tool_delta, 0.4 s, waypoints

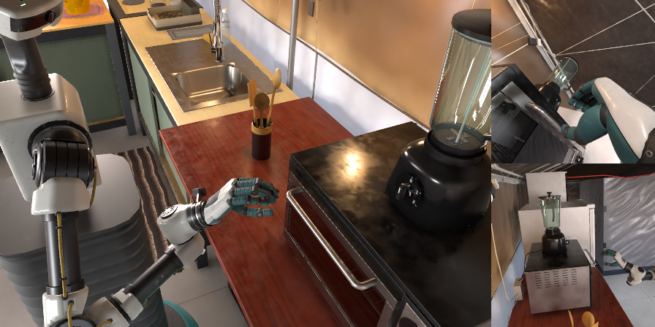R 50 606 636, 98 14 -16, 15 -99 6, 38, tips 15 20 124, 21 73 126, 4 74 125, -12 74 122, -27 76 110. Camera 886, 0 62 79, 100 0 0

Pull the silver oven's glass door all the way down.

R500496501500500500499t500500500i500500500m500500500r500500500l500500500
